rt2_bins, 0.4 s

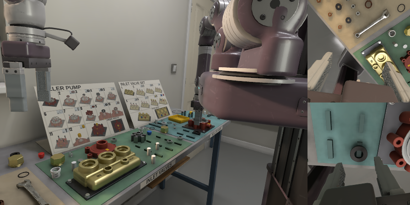R 155 -473 78, 0 0 -100, -12 -99 0, 56. L 506 237 286, 0 0 -100, 36 -93 0, 94. Base. Camera 138 557 378, 26 -95 -20, -96 -27 5

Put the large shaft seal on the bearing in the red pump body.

0 127 128 92 127 127 126 104 128 128 128 128 128 128 0 128 128 128
